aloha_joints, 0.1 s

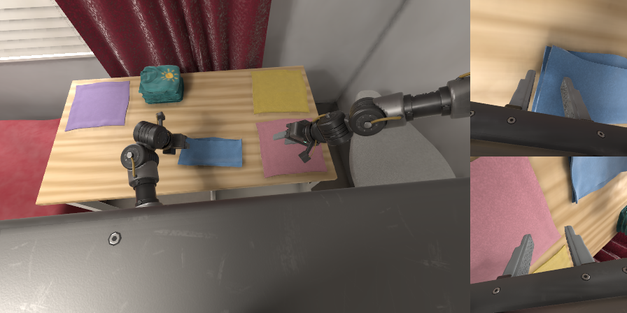R joints 73 49 -124 113 -10 -23 -38, 450 -208 959, 33 47 -82, 12 84 53, 46. L joints 6 -11 13 94 -38 -83 16, 497 171 883, 27 -21 -94, -16 -97 17, 38. Torso joints 943. Base. Camera 109 -6 1616, 40 -4 -91, -9 -100 0
[0.112, -0.185, 0.230, 1.634, -0.655, -1.452, 0.284, 0.35, 1.275, 0.861, -2.167, 1.977, -0.175, -0.404, -0.656, 0.42, 0.943, 0.000, 0.000, 0.000]

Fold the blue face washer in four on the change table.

[0.105, -0.165, 0.203, 1.612, -0.637, -1.421, 0.293, 0.35, 1.275, 0.861, -2.167, 1.976, -0.175, -0.404, -0.655, 0.42, 0.943, 0.000, 0.000, 0.000]
